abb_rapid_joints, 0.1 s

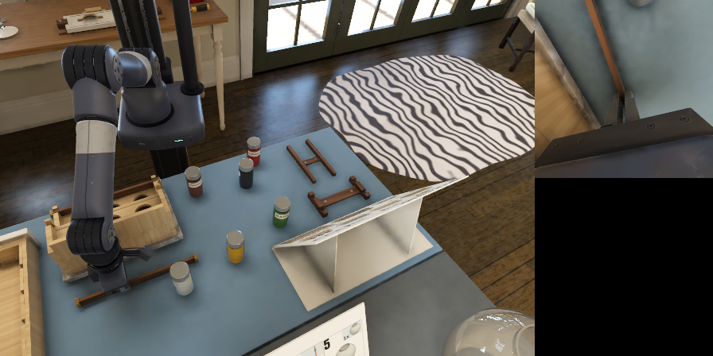R joints 6 64 54 0 62 -110, 657 -65 22, 0 0 -100, 97 23 1, 7. Torso joints 542. Base. Camera 1051 166 820, -63 18 -75, 21 98 5
MoveAbsJ [6.4,64.5,53.5,0.3,61.7,-109.6], vmax, fine, tool0;
g_MoveTo 7.2;
Set_torso [541.5];
Set_base [0.0,0.0,0.0];

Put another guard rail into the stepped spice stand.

MoveAbsJ [6.4,63.4,53.6,0.3,62.6,-109.6], vmax, fine, tool0;
g_MoveTo 0.0;
Set_base [0.0,-0.1,0.0];
